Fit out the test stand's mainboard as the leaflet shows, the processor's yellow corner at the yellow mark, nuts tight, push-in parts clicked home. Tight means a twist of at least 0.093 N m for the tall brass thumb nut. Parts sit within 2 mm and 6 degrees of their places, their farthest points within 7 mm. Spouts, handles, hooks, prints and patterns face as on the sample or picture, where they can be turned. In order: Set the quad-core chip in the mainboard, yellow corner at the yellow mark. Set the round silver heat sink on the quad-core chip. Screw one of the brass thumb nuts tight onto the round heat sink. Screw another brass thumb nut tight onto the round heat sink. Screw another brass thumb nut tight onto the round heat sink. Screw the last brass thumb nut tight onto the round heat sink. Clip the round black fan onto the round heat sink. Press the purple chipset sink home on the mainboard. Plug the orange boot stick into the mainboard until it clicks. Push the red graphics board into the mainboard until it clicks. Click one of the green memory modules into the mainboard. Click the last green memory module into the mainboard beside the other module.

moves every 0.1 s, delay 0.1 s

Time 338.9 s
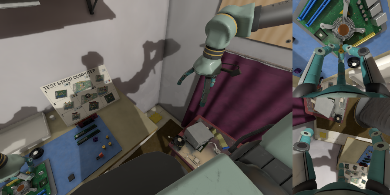C545 R553580345500600500410500456142t500418647i571541647m429541647e606501303 L366651281500600500410500456010t500512646i511493646m488493646e361580212

L501500500500573500500m514508492
L501500500500573500500i486509491
L501500500500573500500
L501500500500573500500
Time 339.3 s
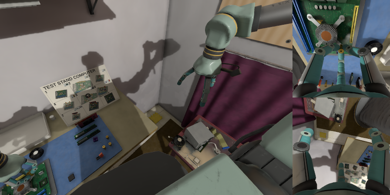C545 R553580345500600500410500456142t500418647i571541647m429541647e606501303 L366651281500600500408500540009t500512646i511493646m489493646e360577213

L501500500500573500500
L501500500501573500500
L502500500501573500500e497486504
L502500499500573500500
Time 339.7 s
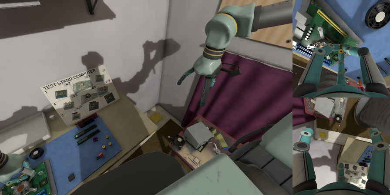C545 R553580345500600500410500456142t500418647i571541647m429541647e606501303 L366651281500600500471500596009t500512646i511493646m488493646e359573214

L502500499500572500500
L502500499500572500500
L502500499500573500500
L501500499500573500500
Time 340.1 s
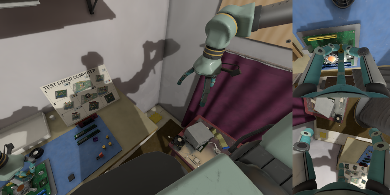C545 R553580345500600500410500456142t500418647i571541647m429541647e606501303 L367651281500600500554500584009t500512646i511493646m489493646e359569215

L501500499500573500500
L501500499500573500500
L501500499500573500500
L501500499500573500500
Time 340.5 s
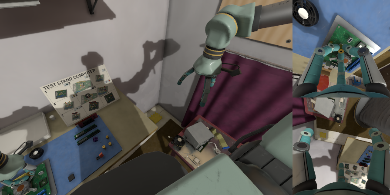C545 R553580345500600500410500456142t500418647i571541647m429541647e606501303 L367651281500600500599500514009t500512646i511493646m488493646e358567216

L501500499500573500500
L501500499500573500500i487511491m515507491
L501500499500569500500
L501500499500549500500
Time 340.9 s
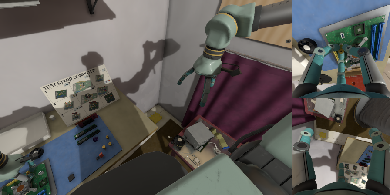C545 R553580345500600500410500456142t500418647i571541647m429541647e606501303 L367651281500600500574500433009t500512646i511493646m488493646e358564217

hold
L501500499t500491495i489509493m512506493
Lt500493497i491508495m510505495
Lt500491496i490509494m512506494
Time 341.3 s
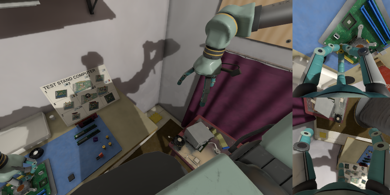C545 R553580345500600500410500456142t500418647i571541647m429541647e606501303 L367651281500600500540500408009t500512646i511493646m488493646e358563218

L501500499500500500500t500492496i491508494m511505494
L501500499500499500500t500496498i496504497m505503497
L501500499500496500500t500500499i499500500m501500500
L501500499500486500500t500501500i501499500m499499500
L501499499500471500500t500503500i502499500m498499500
L501499499500455500500t500504500i503498500m497498500
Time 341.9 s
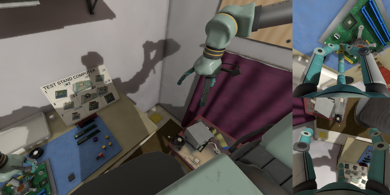C545 R553580345500600500410500456142t500418647i571541647m429541647e606501303 L367651281500600500545500411013t500514646i512492647m487492647e358563218

L501498499500441500500t500504500i504498500
L500499499500433500500t500503500
L500499500500428500500t500502500e501505499
L500500500500427500500
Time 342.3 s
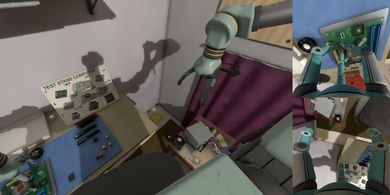C545 R553580345500600500410500456142t500418647i571541647m429541647e606501303 L367650281500600500588500453020t500518647i515491647m484490647e358565217

L500501500500427500500
L500502499500427500500
L500501499500427500500
L500500499500427501500
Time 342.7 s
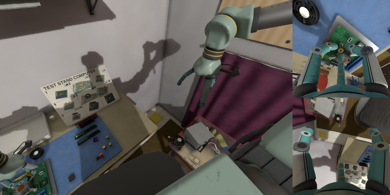C545 R553581345500600500410500456142t500418647i571541647m429541647e606501303 L367651281501600500593500537022t500519647i516490647m484490647e358568216

L501500499500427501500
L501501500500427500500
L500501500500427500500e501506501
L500501499500427500500
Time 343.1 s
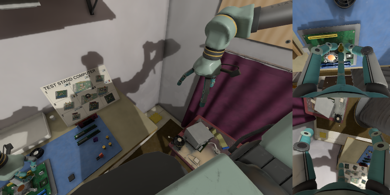C545 R553581345500600500410500456142t500418647i571541647m429541647e606501303 L367651281500600500542500591022t500519647i516490647m484490647e359571214

L500501499500427500500
L500500499500426500500
L500500499500426500500
L500501499500427500500
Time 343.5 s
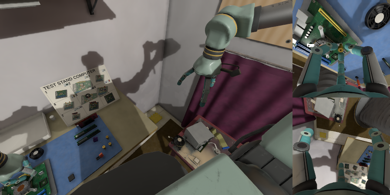C545 R553581345500600500410500456142t500418647i571541647m429541647e606501303 L366650281500600500448500585022t500519647i516490647m484490647e359573214

L501501498500427500500
L500501498500427500500
L500501498500427500500
L500501499500427500500
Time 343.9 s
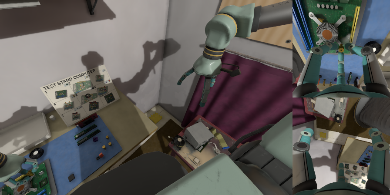C545 R553581345500600500410500456142t500418647i571541647m429541647e606501303 L366650281500600500401500515022t500519647i516490647m484490647e360577212

L501501499500427500500
L501501499500427500500
L501502499500427500500e503509501
L501502499500427500500
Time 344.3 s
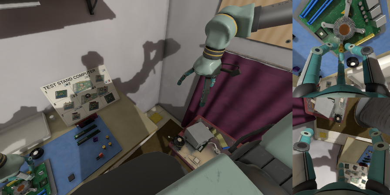C545 R553581345500600500410500456142t500418647i571541647m429541647e606501303 L366650281500600500424500435022t500519647i516490647m484490647e361581211

L501503499500427500500
L501503499500439500500
L501502499500462500500
hold
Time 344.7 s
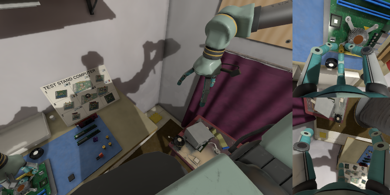C545 R553581345500600500410500456142t500418647i571541647m429541647e606501303 L367651281500600500490500401022t500519647i516490647m484490647e363585211

hold
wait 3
L500501499
L499501499
hold
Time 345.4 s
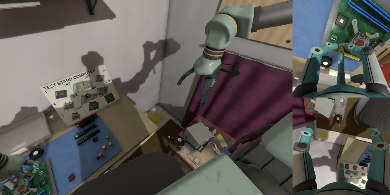C545 R553581345500600500410500456142t500418647i571541647m429541647e606501303 L367651281500600500512500401022t500519646i516490647m484490647e363586211

hold
L500501499t500501500
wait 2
L501501499500501500500t500496501i496503500m505503500
L501501499500502500500
L501501499500505500500t500495500i496503500m505503500
L500501499500509500500t500494500i495503500m505504500
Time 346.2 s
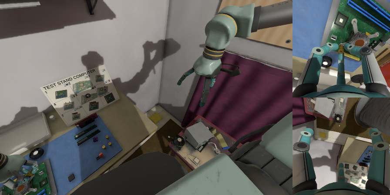C545 R553581345500600500410500456142t500418647i571541647m429541647e606501303 L366651281500600500512500401016t500516647i514492647m487492647e363586211

L500501499500523500500t500494499i495503499m501501499
L500501499500538500500t500498499i497502498m504502498
L500501499500554500500t500494496i492505495m510505494
L500501500500564500500t500492495i489508493m514507492
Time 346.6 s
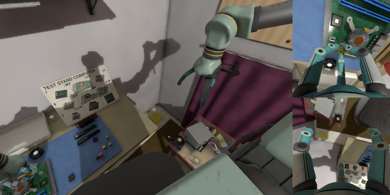C545 R553581345500600500410500456142t500418647i571541647m429541647e606501303 L366651281500600500488500401011t500513647i511492647m487493648e362585211

L500500499500567500500
L500500499500565500500t500492496m514504493
L500500499500561500500m515503493
L500500500500557500500t500492496i490510493
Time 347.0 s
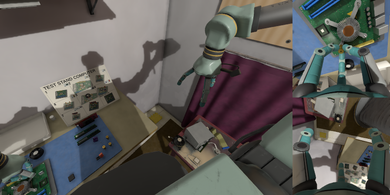C545 R553581345500600500410500456142t500418647i571541647m429541647e606501303 L366652281500600500423500436009t500512646i510492646m487496647e361581212

L500500500501555500500m516503493
L500500500501552500500i491511493
L500500499500542500500t500491496m517502493
L500500499500531500500
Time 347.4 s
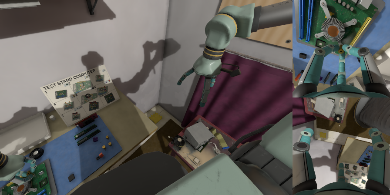C545 R553581345500600500410500456142t500418647i571541647m429541647e606501303 L366652281500600500400500497009t500512646i510492646m488496647e360578212

L500501499500494500500t500491495i490513492m519501491
hold
L501501499i491514492
Lm519501491
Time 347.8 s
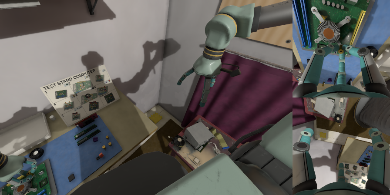C545 R553581345500600500410500456142t500418647i571541647m429541647e606501303 L366652281500600500400500507009t500512646i510492646m488496647e360578212

L501500499500499500500
L500500499500502500500t499489494i487514489m521502489
L500500499500509500500t499488494i485515489m522503489
L500500498500518501500m523503488
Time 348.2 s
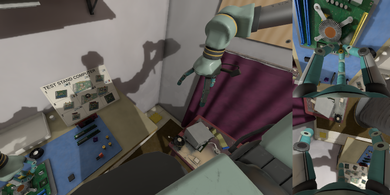C545 R553581345500600500410500456142t500418647i571541647m429541647e606501303 L366652281500600500400500504009t500512646i511493646m488495647e360578212

L500500498500523501500i485516489
L500500498500524501500m523502488
L500500498500517500500i486516489
hold
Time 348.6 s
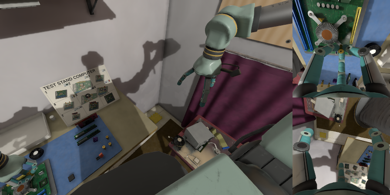C545 R553581345500600500410500456142t500418647i571541647m429541647e606501303 L366652281500600500403500523009t500512646i510493646m488495647e360577212

hold
hold
L500500499500499500500i486515489m522503488
L500500499500495500500t500494497i493507495m510502495
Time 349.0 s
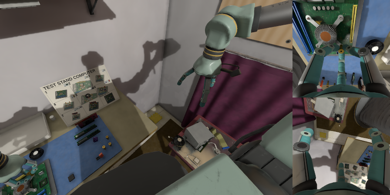C545 R553581345500600500410500456142t500418647i571541647m429541647e606501303 L366652281500600500406500534009t500512646i510492646m488495647e360577212

L500500499500491500500t500501500i501500500m500500501
L500500499500492500500t500502500i502500500m499499500
L500499499t500503500i503499500m499498500
L500496499t500504500i503499500m498497499
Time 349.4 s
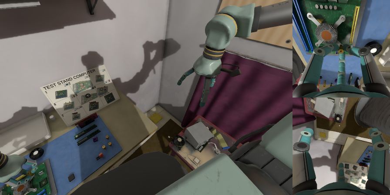C545 R553581345500600500410500456142t500418647i571541647m429541647e606501303 L366651281500600500404500526013t500514646i511491647m486495648e360577213

L501492499t500504500i504499500m496496499
L501485499t500503500m497497499
L501480499t500502500i503500500m499498500
L500483499
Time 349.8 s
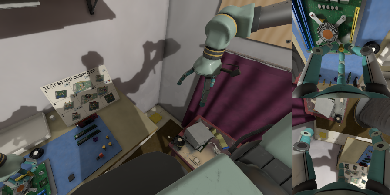C545 R553581345500600500410500456142t500418647i571541647m429541647e606501303 L366650281500600500403500525020t500518646i515490647m484492647e360576212

hold
hold
hold
hold
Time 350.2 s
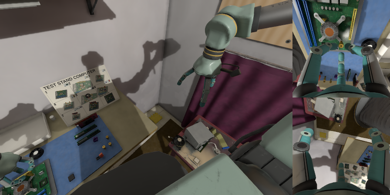C545 R553581345500600500410500456142t500418647i571541647m429541647e606501303 L366644281500600500403500525022t500519646i517490647m483491647e359574212

L508498502500499500500t500501500i501500500m499499500
L517495506500497500500
L531494513500495500500
L542496518500493500500
L551499522500491500500
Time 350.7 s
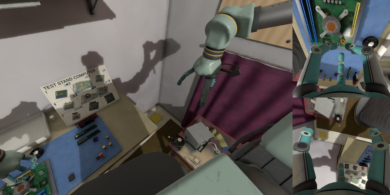C545 R553581345500600500410500456142t500418647i571541647m429541647e606501303 L371643283500600500403500522024t500520646i517490647m482490647e360575214

L556500524500490500500
L559501524500490500500
L560501525500490500500
L560501525500490500500
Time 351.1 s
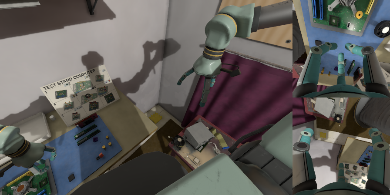C545 R553581345500600500410500456142t500418647i571541647m429541647e606501303 L389643291500600500401500512024t500520646i518490647m482490647e362580226

L560500525500490500500
L560500525501490500500
L560500525501490500500e526507552
L560501525500490500500e529502554
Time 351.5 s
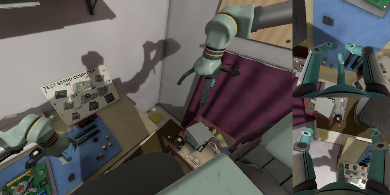C545 R553581345500600500410500456142t500418647i571541647m429541647e606501303 L409643300500600500400500499024t500520646i518490647m482490647e369585243

L559501524500490500500e531498553
L555504523500491500500e532498548
L549507520500491500500e530498541
L536513515500493499500e525500530
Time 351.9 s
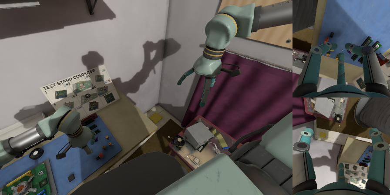C545 R553581345500600500410500456142t500418647i571541647m429541647e606501303 L430643309499600500401499488024t500520646i518490647m482490647e379586261

L523516509501495499500e517503518
L511513504e509504508
hold
hold
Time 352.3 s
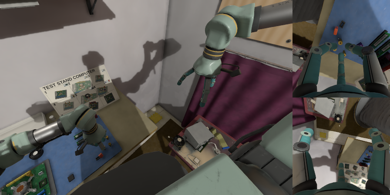C545 R553581345500600500410500456142t500418647i571541647m429541647e606501303 L440647314500600500402500481024t500520646i518490647m482490647e386587268

hold
L500501499500500500500
hold
L499505498
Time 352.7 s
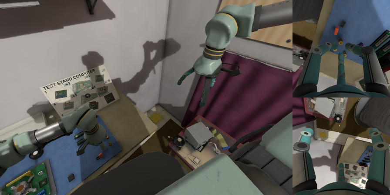C545 R553580345500600500410500456142t500418647i571541647m429541647e606501303 L440648314500600500402500481024t500520646i518490647m482490647e386587269

L499512498
L499520498
L500524498e503505499
L500523498e503502501
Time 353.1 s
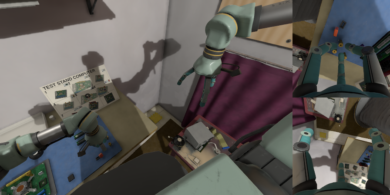C545 R553580345500600500410500456142t500418647i571541647m429541647e606501303 L440652314500600500402500481024t500520646i518490647m482490647e387589268

L500518499
L500513499
hold
hold
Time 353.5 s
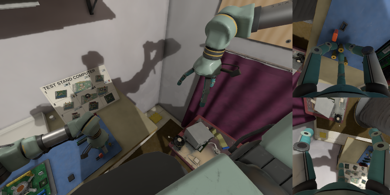C545 R553581345500600500410500456142t500418647i571541647m429541647e606501303 L440658314500600500402500481024t500520646i518490647m482490647e388591268

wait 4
L499501498
hold
hold
hold
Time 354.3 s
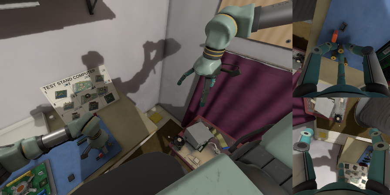C545 R553581345500600500410500456142t500418647i571541647m429541647e606501303 L440658314500600500402500481024t500520646i518490647m482490647e388592267

Lt500497500i496502500m504502500
Lt500496500m505503500
Lt500496500i495503500
Lt500496501i496503500m505503500
Lt500499500i498501499m502501499
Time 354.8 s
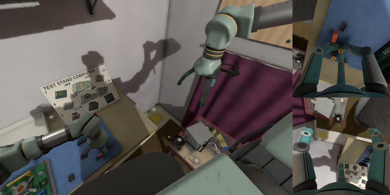C545 R553581345500600500410500456142t500418647i571541647m429541647e606501303 L440658313500600500402500481016t500516646i514492647m486492647e387592267

Lt500497498i494503497m506503497
Lt500493496i490505494m510506494
Lt500491496i488506493m512507493
hold
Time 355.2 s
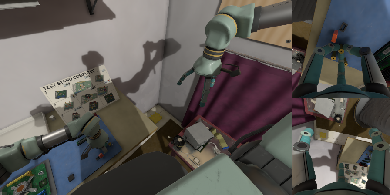C545 R553581345500600500410500456142t500418647i571541647m429541647e606501303 L440658314500600500402500481010t500514646i511494646m489494646e387592267

Lt500493497
hold
hold
L499495499
L499489499
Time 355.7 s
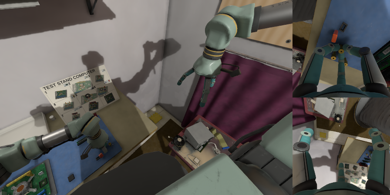C545 R553581345500600500410500456142t500418647i571541647m429541647e606501303 L440658314500600500402500481010t500513646i511494645m489494646e388592267

L499480499
L499473498500499500500
L496463496500496500500
L490458491500491500500
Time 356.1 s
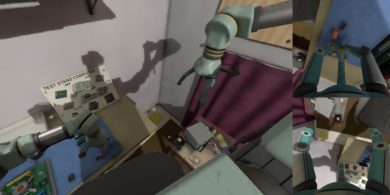C545 R553581345500600500410500456142t500418647i571541647m429541647e606501303 L440652314500600500402500481010t500513646i511494645m489494646e386588268

L476464481500483500500
L462477470500475500500
L452491462500470500500
L448497459500469500500
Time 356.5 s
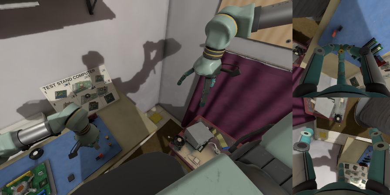C545 R553581345500600500410500456142t500418647i571541647m429541647e606501303 L433640308500600500407500464010t500513646i511494645m489494646e379582263

L448500459500469500500
L448501459500469500500
L448501459500469500500i490505495m512505494
L448501459500469500500
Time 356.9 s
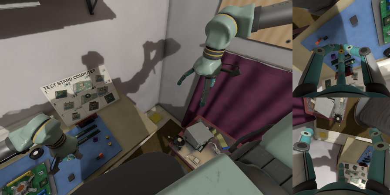C545 R553581345500600500410500456142t500418647i571541647m429541647e606501303 L418639297500600500423500436010t500513646i511494645m489494646e368582243

L448501459499469500500
L448501459499469500500
L448501459500469500500
L449501459500469500500
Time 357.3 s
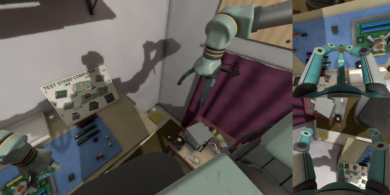C545 R553581345500600500410500456142t500418647i571541647m429541647e606501303 L398639281500600500456500410010t500513646i512494646m489493646e361580221

L449501459500469501500
L450501461500470501500
L456502466500474501500
L464503471500478500500
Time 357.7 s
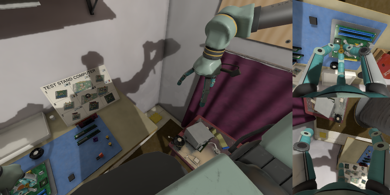C545 R553581345500600500410500456142t500418647i571541647m429541647e606501304 L380639267500600500492500400010t500513646i512494646m489493646e360574200

L470504476500481500500
L475507480500484500500e505501478
L480513484500486500500i488505494e508517482
L486519487500488500500e510527485
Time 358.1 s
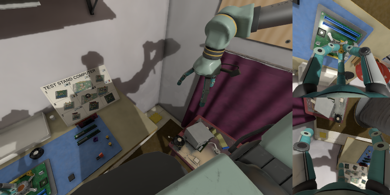C545 R553581345500600500410500456142t500418647i571541647m429541647e606501304 L369640260500600500514500401010t500513646i512494646m489493646e361569190

L491521491500491501500e509526490
L496519495
L499513498
hold
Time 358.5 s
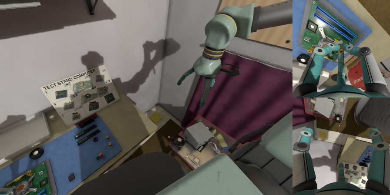C545 R553581345500600500410500456142t500418647i571541647m429541647e606501304 L365647256500600500528500404010t500513646i511494646m489493646e364578186

L501502499500500500500
L501501499
hold
hold
hold
